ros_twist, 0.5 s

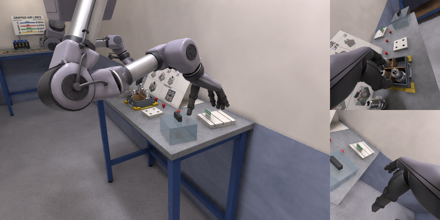R 283 -312 196, 0 0 -100, 100 0 0, 96, tips 15 -12 123, 26 105 124, 5 106 125, -16 106 122, -40 102 103. L 325 326 125, 0 0 -100, -50 86 0, 38, tips 15 -20 125, 23 -73 126, 5 -73 126, -11 -40 66, -27 -37 59. Base. Camera -210 -852 501, 49 78 -40, 84 -54 -1

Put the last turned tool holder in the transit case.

right_twist: {linear: {x: 0.000, y: 0.000, z: 0.000}, angular: {x: 0.00, y: 0.00, z: 0.00}}
right_gripper: {position: 0.096}
right_thumb: {thumb_x: 0.000, thumb_y: 0.000, thumb_z: 0.000}
right_index: {index_x: 0.000, index_y: 0.000, index_z: 0.000}
right_middle: {middle_x: 0.000, middle_y: 0.000, middle_z: 0.000}
right_ring: {ring_x: 0.000, ring_y: 0.000, ring_z: 0.000}
right_little: {little_x: 0.000, little_y: 0.000, little_z: 0.000}
left_twist: {linear: {x: 0.127, y: 0.139, z: 0.004}, angular: {x: 0.00, y: 0.00, z: 0.00}}
left_gripper: {position: 0.044}
left_thumb: {thumb_x: 0.000, thumb_y: 0.000, thumb_z: 0.000}
left_index: {index_x: 0.000, index_y: 0.000, index_z: 0.000}
left_middle: {middle_x: 0.000, middle_y: 0.000, middle_z: 0.000}
left_ring: {ring_x: 0.000, ring_y: 0.000, ring_z: 0.000}
left_little: {little_x: 0.000, little_y: 0.000, little_z: 0.000}
cmd_vel: {linear: {x: 0.000, y: 0.000}, angular: {z: 0.000}}
